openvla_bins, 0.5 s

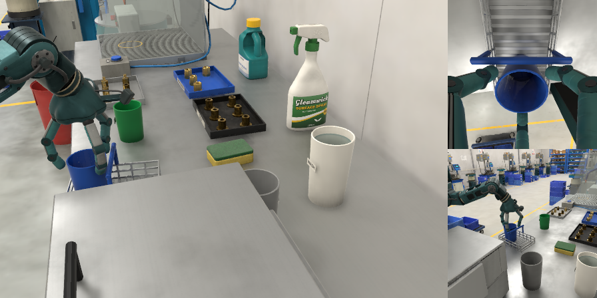R -261 18 826, 5 87 48, -37 47 -80, 81, tips 0 -46 152, 39 22 152, -49 28 152. Camera 510, -2 -87 -49

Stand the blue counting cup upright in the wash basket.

128 128 128 128 128 128 172 128 126 128 130 129 128 130 126 128
